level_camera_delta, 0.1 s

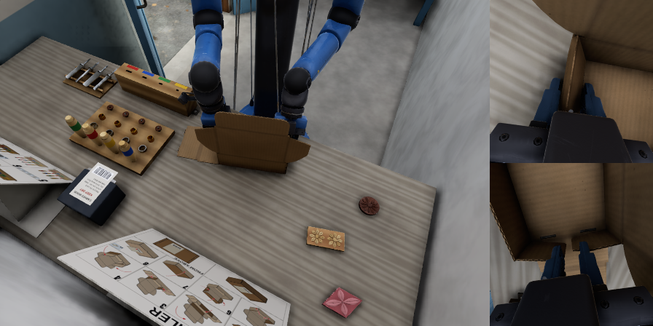R -87 699 519, 8 100 -5, -15 -4 -99, 23. L 118 741 474, -11 82 -56, -98 -1 18, 31. Base. Camera 770, -1 86 51, 100 1 0

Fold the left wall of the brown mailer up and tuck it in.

R500508499501500500501 L503502498500499500470 B500500500
